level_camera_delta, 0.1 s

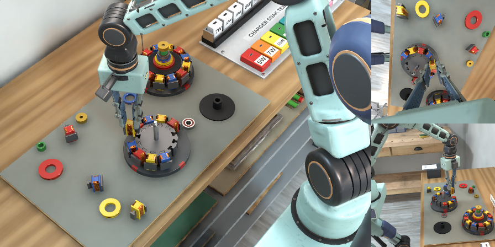R -128 984 824, 0 100 0, -99 0 17, 19. Base. Camera 1106, 0 77 64, 100 0 0

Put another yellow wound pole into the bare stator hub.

R499506500500500500481 B500500500
